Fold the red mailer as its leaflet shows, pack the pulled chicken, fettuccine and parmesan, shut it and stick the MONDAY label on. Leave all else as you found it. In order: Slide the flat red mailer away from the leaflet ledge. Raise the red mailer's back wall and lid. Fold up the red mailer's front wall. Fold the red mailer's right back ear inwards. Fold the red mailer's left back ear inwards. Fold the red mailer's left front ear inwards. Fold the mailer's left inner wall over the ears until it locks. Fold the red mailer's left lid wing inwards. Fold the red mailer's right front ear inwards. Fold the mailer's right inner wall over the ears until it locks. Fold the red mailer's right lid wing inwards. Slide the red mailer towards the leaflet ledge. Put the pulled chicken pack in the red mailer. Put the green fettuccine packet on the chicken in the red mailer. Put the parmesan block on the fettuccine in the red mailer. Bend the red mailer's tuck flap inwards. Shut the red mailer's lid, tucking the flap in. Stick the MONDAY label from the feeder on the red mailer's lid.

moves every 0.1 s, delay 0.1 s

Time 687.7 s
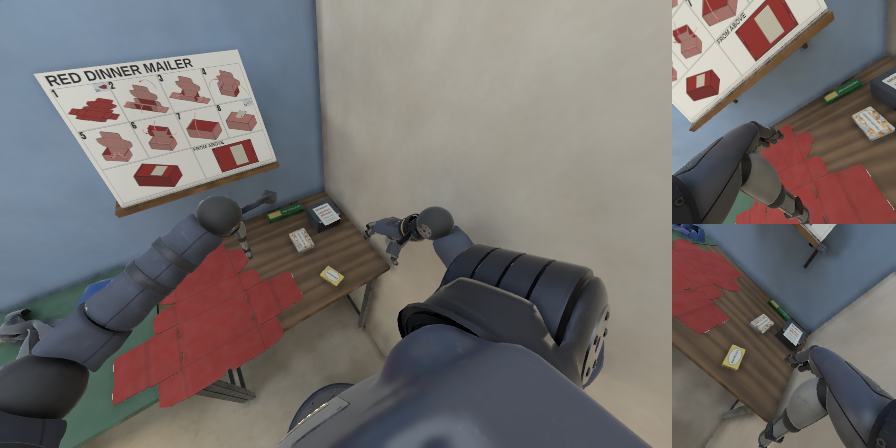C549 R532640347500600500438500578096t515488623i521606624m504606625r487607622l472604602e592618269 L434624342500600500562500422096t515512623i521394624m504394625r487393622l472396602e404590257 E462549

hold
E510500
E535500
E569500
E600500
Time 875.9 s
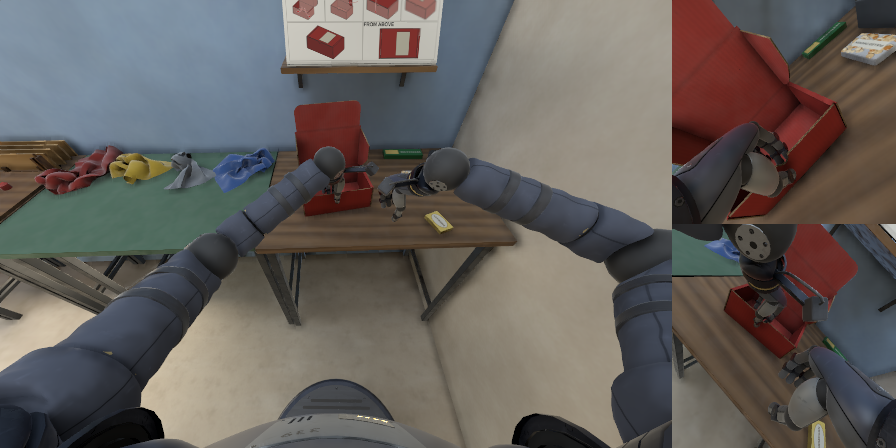C549 R535609356501600500469500595037t515521624i521573625m504573625r488573622l472576609e612571292 L500624386500600500497500400026t515472625i521430626m504433625r488436621l472432610e439594309 E501549

Lt500525500i500477500m500481501r500475501l498476499
Li500488500m500482500r500483500l500482498
Lr500490499
Ll502498499
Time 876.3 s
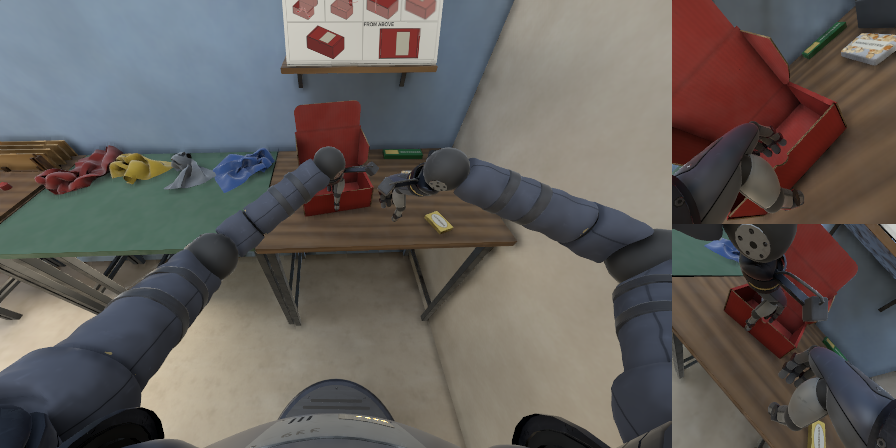C549 R535609356501600500469500595037t515521624i521573625m504573625r488573622l472576609e612571292 L500624386500600500497500400071t515496625i521409626m504411625r488411622l472411609e439594309 E501549

Lr500498500
L500498500500499500500r500499500
L500490500500497500500l499497499
L499479500500495500500
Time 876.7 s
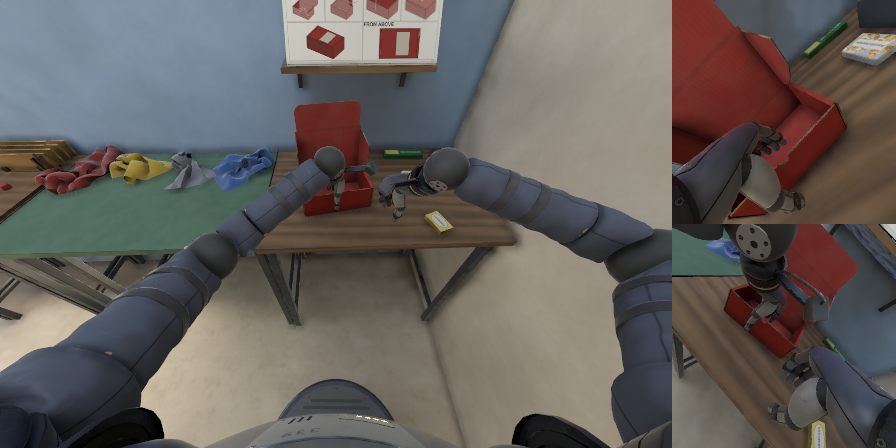C549 R535609356501600500469500595037t515521624i521573625m504573625r488573622l472576609e612571292 L500622386500600500499500400073t515497625i521409626m504410625r488409622l473410609e440593310 E501549

L493469499500492500500e499485507
L483466496500490500500e492485507
L467477490500491500500
L453491485500494500500
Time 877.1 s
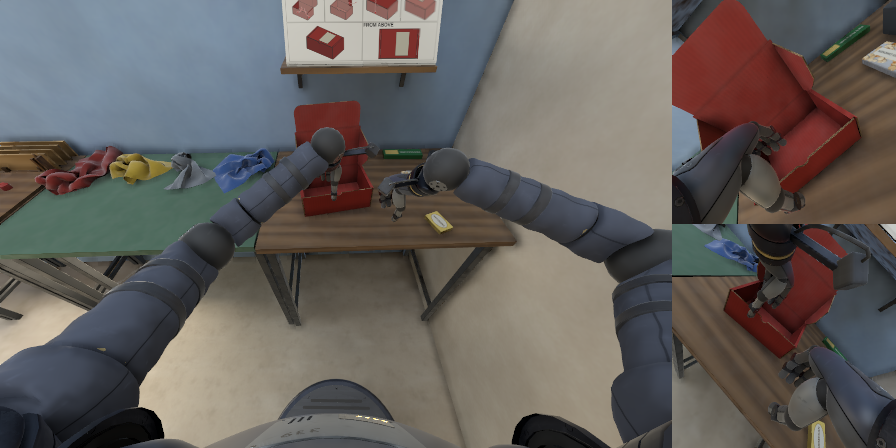C549 R535609356500600500469500595037t515521624i521573625m504573625r488573622l472576609e612571292 L493610384500600501511501401073t515497625i521409626m504410625r488409622l472409609e435589312 E501549

L446498482499495500500
L446498482499496500500
L449499479499496501500
L454501475500497501500e458507480
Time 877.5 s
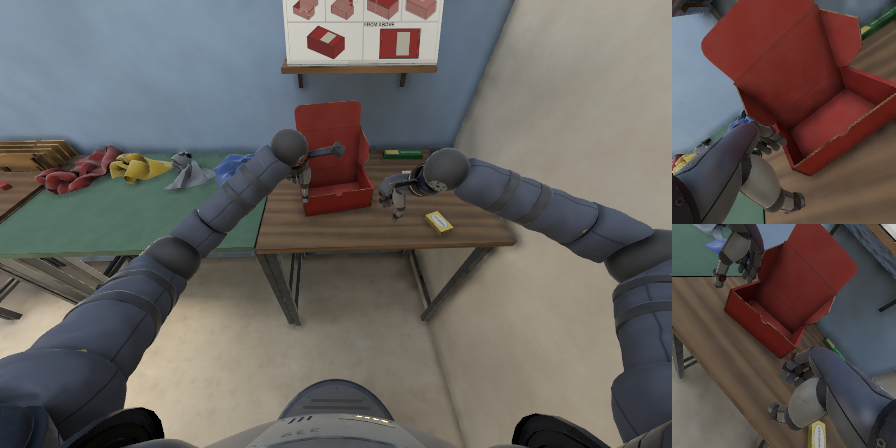C549 R535609356500600500469500595037t515521624i521573625m504573625r488573622l472576609e612571292 L468609375500600500518500402073t515497625i521409626m504410625r488409622l472409609e417594305 E501549

L462504468500499500500e459508476
L469508461499501500500
L477511455499503500500
L483513450499505500500
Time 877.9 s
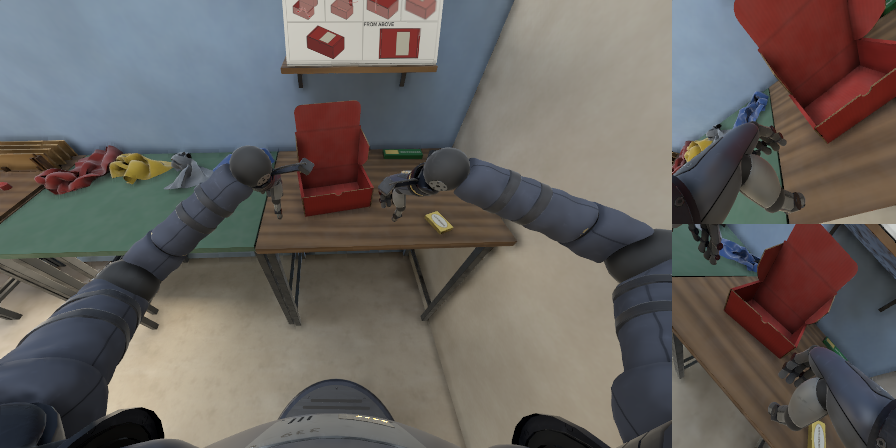C549 R535609356500600500469500595037t515521624i521573625m504573625r488573622l472576609e613571292 L457612361500600501517501401073t515497625i521409626m504410625r488409622l472409609e401598293 E501549

L486514448499506500500
L487514447499505500500
L487514448500505500500e468499461
L487513451500505500500
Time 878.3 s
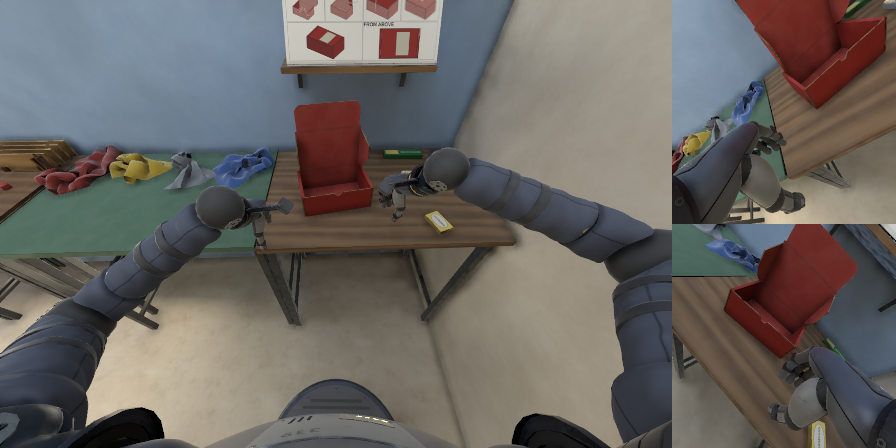C549 R535609356500600500469500595037t515521624i521573625m504573625r488573622l472576609e612571292 L451618339500600501509501400073t515497625i521409626m504410625r488409622l472409609e387601277 E501549

L489511461499504500500
L493507474499503500500
L497504488
L500501496
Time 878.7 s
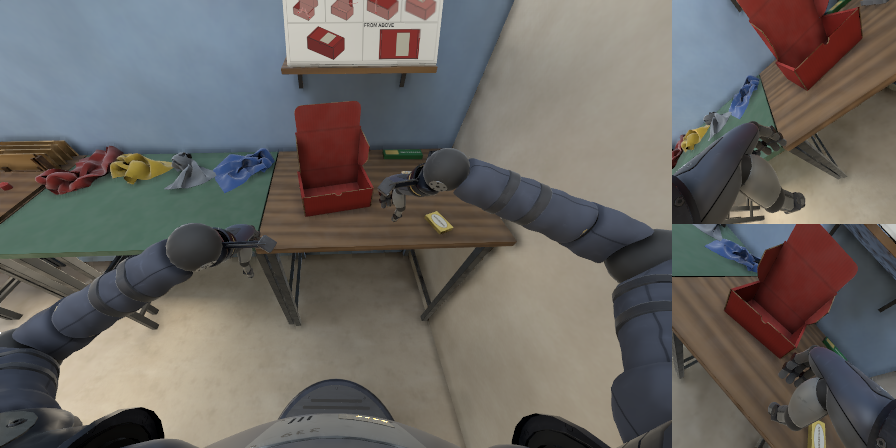C549 R535609356501600500469500595037t515521624i521573625m504573625r488573622l472576609e613571292 L447621327500600501505501400073t515497625i521409626m504410625r488409622l472409609e379598267 E501549

hold
L500500500
L500500500
R500496500e500496500 L500496500e500496501
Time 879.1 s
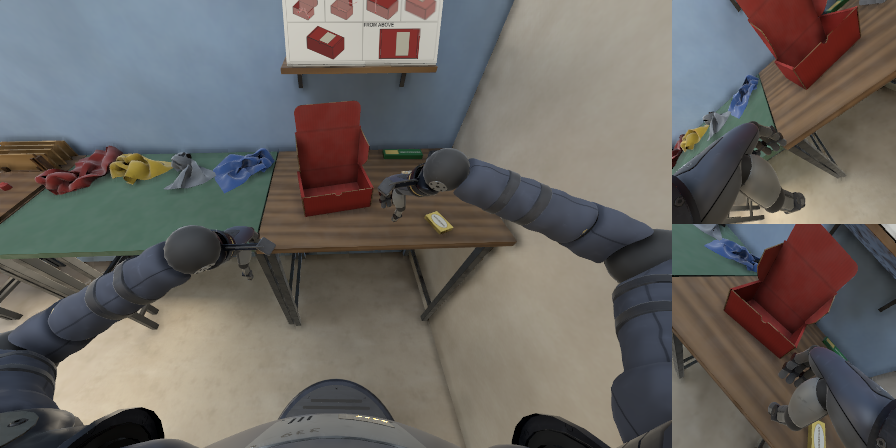C549 R535609356501600500469500595037t515521624i521573625m504573625r488573622l472576609e612571292 L447621326500600500505500400073t515497625i521409626m504410625r488409622l472409609e379598267 E501549

R500489500e500489500 L500489500e500489501
R500481500e500482500 L500482500e500482501
R500476499e500479500 L500476500e500479502
R500474499e500478500 L500474500e501478503
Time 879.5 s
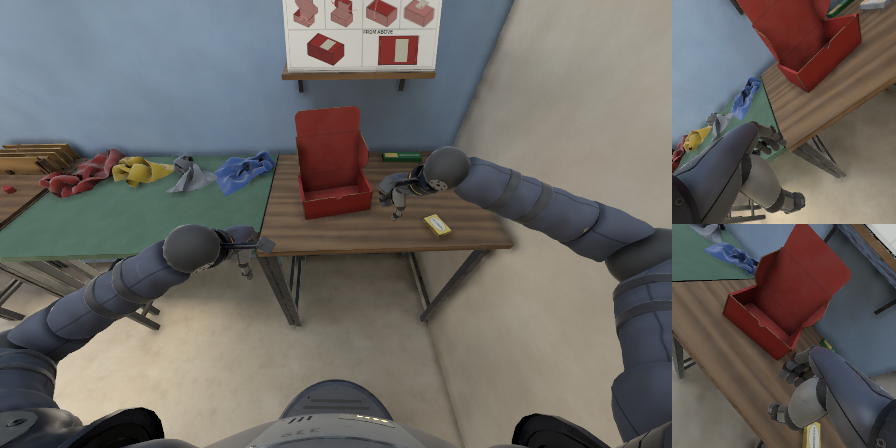C549 R535608356500600500469500595037t515521624i521573625m504573625r488573622l472576609e612570292 L447620326500600500505500400073t515497625i521409626m504410625r488409622l472409609e379598267 E501549

R500477500e500479500 L500477500e501479501
R500480501e500479500 L500480500e500479500
R500481500e500480500 L500481500e500480500
R500480500e500480500 L500480500e500480500
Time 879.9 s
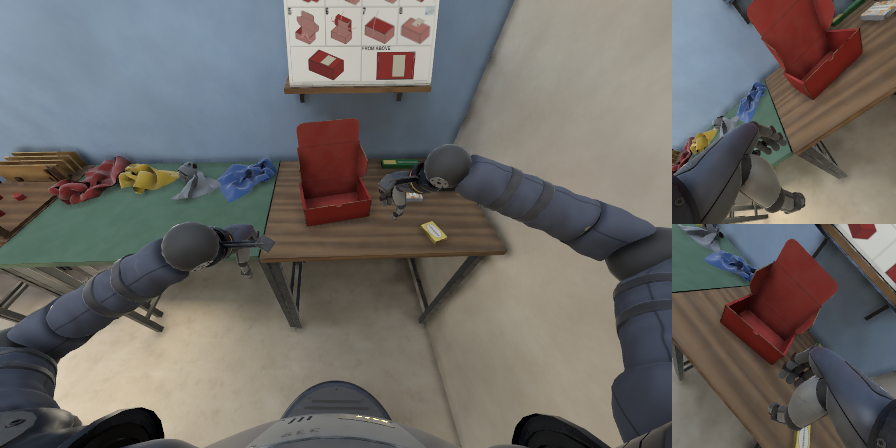C549 R535607356501600500469500595037t515521624i521573625m504573625r488573622l472576609e612570293 L447620326500600500505500400073t515497625i521409626m504410625r488409622l472409609e379598268 E501549

R500479500e500480500 L500479500e501480500
R500480500e500480500 L500479500e500479500
R500480499e500480499 L500480500e500479500
R500481499e500480499 L500481500e500479499
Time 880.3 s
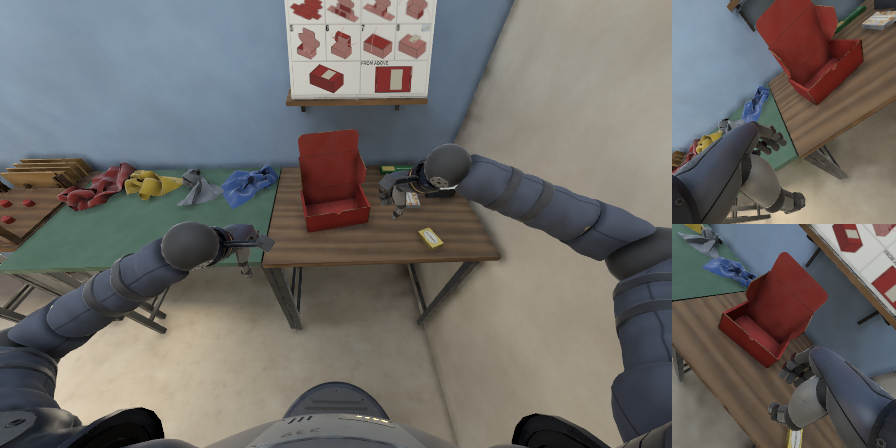C549 R535607356500600500469500595037t515521624i521573625m504573625r488573622l472576609e612570293 L447620326500600500505500400073t515497625i521409626m504410625r488409622l472409609e379598268 E501549

R501484500e501480499 L500484500e500480497
R501491500e500486499 L500491499e500486497
R500497500
L500500500
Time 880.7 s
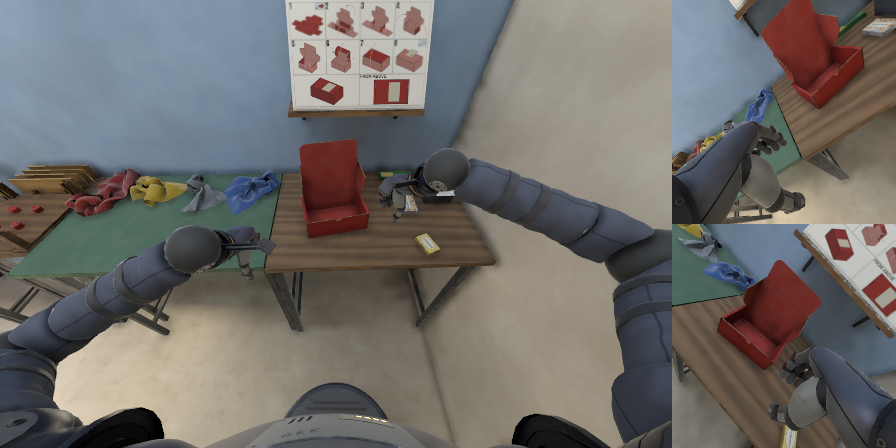C549 R536609356501600500469500595037t515521624i521573625m504573625r488573622l472576609e612571292 L447622326500600500505500400073t515497625i521409626m504410625r488409622l472409609e379598267 E501549

hold
hold
hold
hold
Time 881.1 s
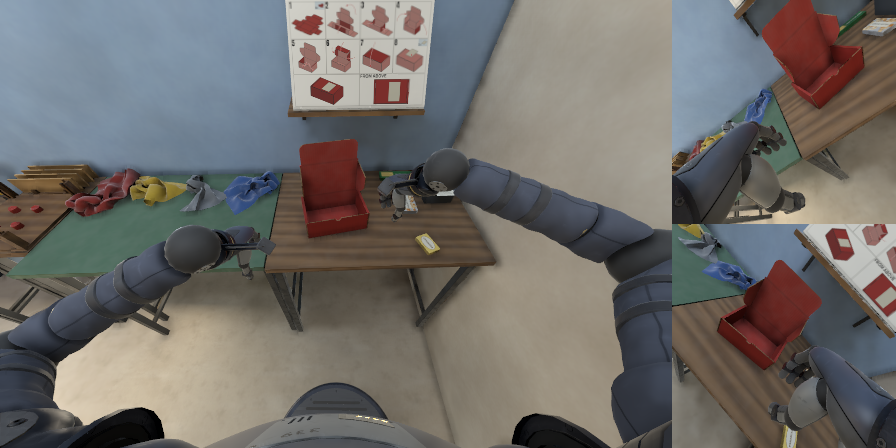C549 R535609356501600500469500595037t515521624i521573625m504573625r488573622l472576609e612571292 L447621326500600500505500400073t515497625i521409626m504410625r488409622l472409609e379598267 E501549

R502499501500499499500
R505500504500498498500e499503500
R509501506499497497500e498505500
R512501508498496495500e500505499
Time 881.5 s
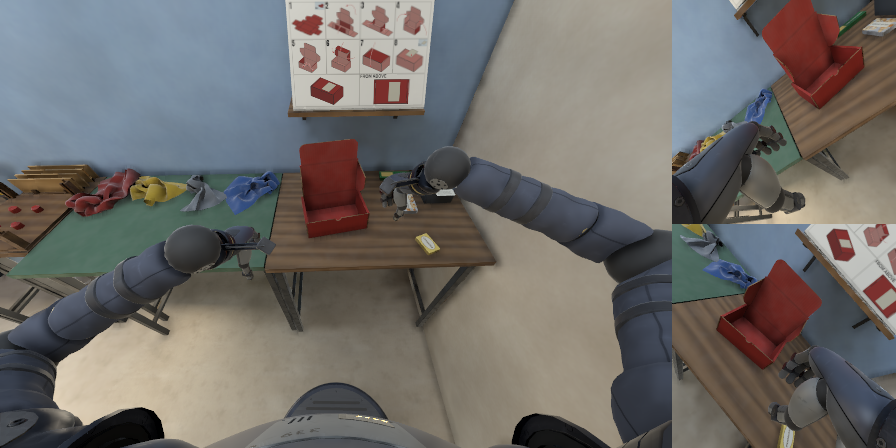C549 R537609358503600500467501594037t515521624i521573625m504573625r488573622l472576609e612572292 L447621326500600500505500400073t515497625i521409626m504410625r488409622l472409609e379598267 E501549

R516501510498495494500e499507499
R520503510498493493500e498509499
R523504511497491493500e499509498
R526505511496490493500e498511498
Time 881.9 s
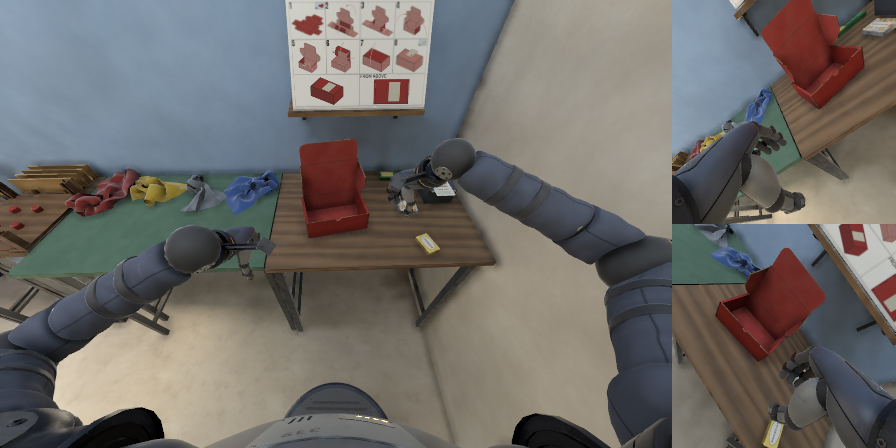C549 R546610362513599497458508590037t515521624i521573625m504573625r488573622l472576609e612575292 L447621326500600500505500400073t515497625i521409626m504410625r488409622l472409609e379598267 E501549

R529506510495488493500e497513498
R531508509494487493500e497514497
R533510507494485494500e497514497
R535513505493484496500e497516495
